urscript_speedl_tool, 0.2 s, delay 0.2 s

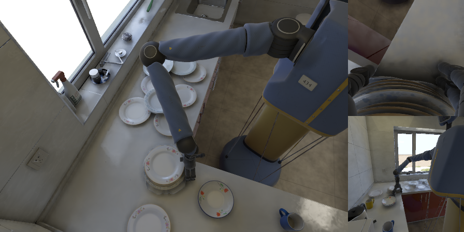R 56 1228 388, -2 100 0, 14 0 -99, 119, tips 0 -71 177, 15 71 178, -15 71 178. Base. Camera 1253, -2 86 51, 100 2 0

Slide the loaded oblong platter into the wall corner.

speedl(in_tool([-0.195, -0.074, 0.011, -0.01, -0.15, -0.32]), a=5)
rq_move(52)
set_thumb([0.000, 0.000, -0.005])
set_index([0.000, 0.000, 0.000])
set_middle([0.000, 0.000, 0.000])
set_base([0.000, 0.000, 0.00])
